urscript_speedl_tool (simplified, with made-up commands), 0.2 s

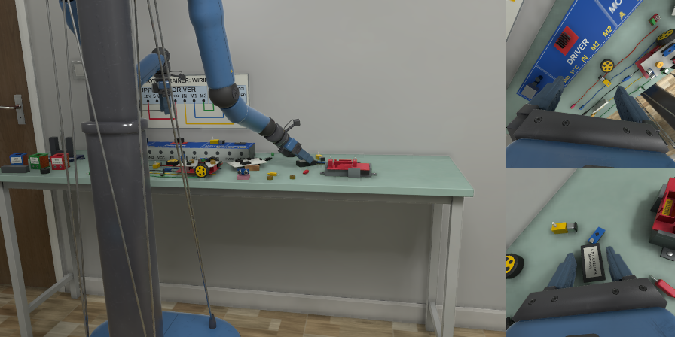R 197 438 1882, 71 64 29, 37 0 -93, 57. L -378 245 2026, 2 100 1, 33 0 -94, 94. Base. Camera 1270, -1 24 97, 100 3 0

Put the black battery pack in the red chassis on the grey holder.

right: speedl(in_tool([-0.005, 0.000, 0.004, 0.01, -0.02, 0.01]), a=5)
right: rq_move(209)
left: speedl(in_tool([0.000, 0.000, 0.000, 0.00, 0.00, 0.00]), a=5)
left: rq_move(0)
set_base([0.000, 0.000, 0.00])
